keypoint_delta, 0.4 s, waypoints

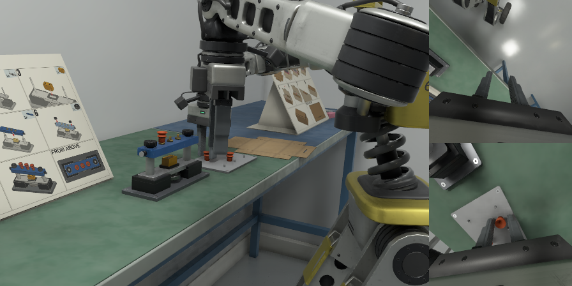R -3 304 1240, 0 100 0, -73 0 68, 30. L 14 164 734, 0 100 0, 17 0 -99, 36. Base. Camera 331, 1 22 98, 100 -5 0

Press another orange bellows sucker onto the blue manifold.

R499493498479501520522501480 L500500500 B500500500
